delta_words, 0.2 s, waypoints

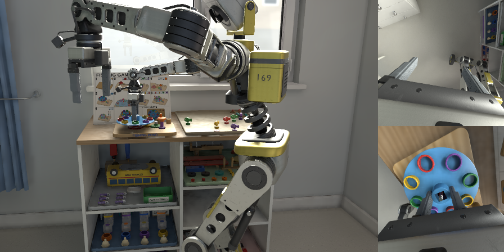R -261 361 1609, 0 100 0, 5 0 100, 41. L -249 136 865, 0 100 0, 37 0 93, 110. Base. Camera 1197, 0 24 97, 100 -1 0

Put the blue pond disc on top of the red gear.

R down 1 away 1 tipaway 0 open 18 L right 1 near 1 B499500500
